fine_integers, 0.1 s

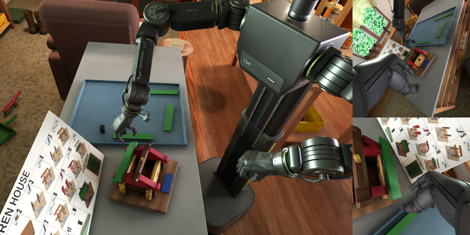R 574 -147 139, -26 4 -96, 96 -10 -26, 24, tips 12 14 105, 12 65 106, 5 36 62, -8 34 55, -18 33 50. L 408 256 326, 4 1 -100, -42 91 -1, 17, tips 12 -18 104, 12 -60 105, 6 -36 62, -8 -34 55, -18 -33 50. Base. Camera 793 385 861, -44 -53 -72, -83 55 11
57385,-14654,13861,-21786,-19550,2517,2416,1220,1398,10463,1240,6521,10591,544,3626,6211,-796,3376,5549,-1824,3292,5005,40795,25628,32557,-6624,30329,16,1729,1240,-1848,10404,1229,-6043,10537,562,-3631,6226,-845,-3418,5524,-1807,-3291,5010,0,0,0

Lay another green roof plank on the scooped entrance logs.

56141,-16398,13282,-20279,-22331,2630,2450,1227,1369,10465,1242,6482,10590,545,3618,6140,-797,3368,5546,-1815,3293,5014,40800,25640,32559,-6624,30326,24,1706,1223,-1832,10404,1212,-6053,10537,559,-3638,6175,-851,-3418,5465,-1763,-3292,4996,-5,21,-3
